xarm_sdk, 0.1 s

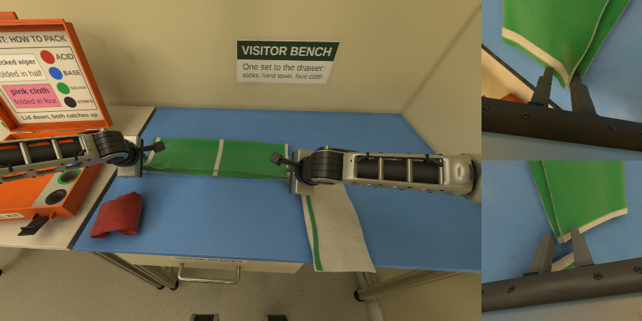R 477 -147 826, 54 12 -84, 84 -13 52, 26. L 529 317 827, 52 15 -84, -85 -5 -53, 26. Base. Head 0 48. Camera 119 0 1294, 67 0 -74, 0 -100 0
right.set_servo_cartesian([476.8, -146.9, 826.2, 147.9, -9.6, 87.4])
right.set_gripper_position(202)
left.set_servo_cartesian([529.2, 317.1, 826.7, -147.8, 5.8, -83.0])
left.set_gripper_position(198)
base.move(0.0, 0.0, 0.0)
head.move(0.0, 48.0)

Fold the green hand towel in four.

right.set_servo_cartesian([476.8, -147.9, 827.2, 147.9, -9.6, 87.3])
left.set_servo_cartesian([529.2, 318.1, 827.7, -147.9, 5.8, -83.0])
left.set_gripper_position(199)
